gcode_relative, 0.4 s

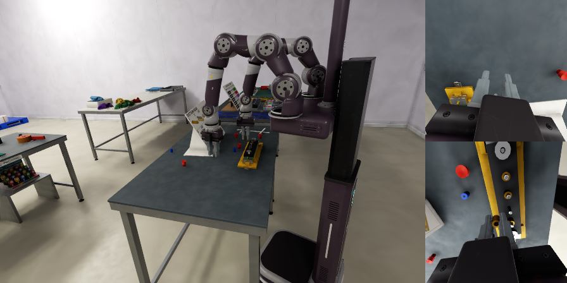R 357 -4 116, 1 1 -100, -94 -34 -1, 15. L 376 275 122, 0 0 -100, 100 9 0, 27. Base. Camera -249 1032 569, 59 -72 -36, -79 -61 -7

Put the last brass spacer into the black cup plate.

T1 G91 G1 X-22.9 Y-5.4 Z-11.4 A0.0 B0.0 C0.0 S0.0
